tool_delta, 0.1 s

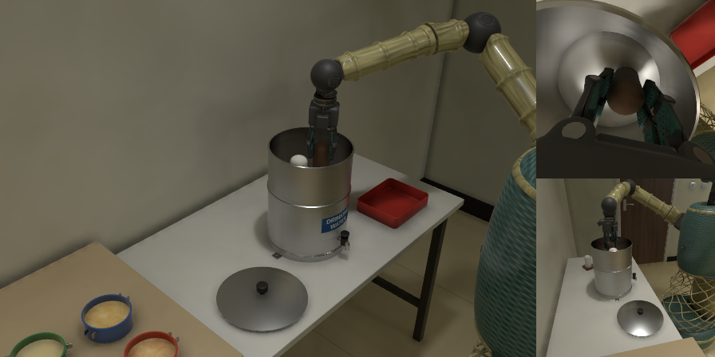R 160 806 1474, 0 100 2, 98 1 -18, 46. Camera 1093, 0 52 85, 100 -1 0

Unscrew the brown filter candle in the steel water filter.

R500499500499499449490
